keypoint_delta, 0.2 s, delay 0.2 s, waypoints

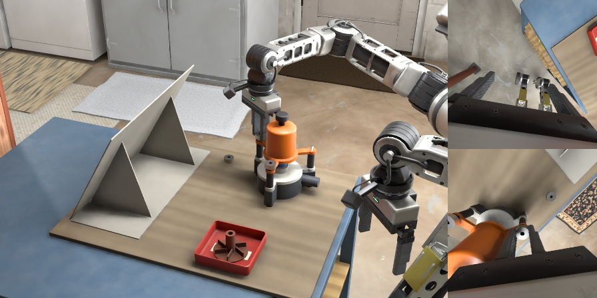R 82 821 1413, 0 100 0, -50 0 86, 25. L 267 730 856, 0 100 0, -31 0 95, 110. Base. Camera 963, -1 52 85, 100 1 0

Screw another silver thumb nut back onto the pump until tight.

R501501501471500520529500480 L501499500 B500500500
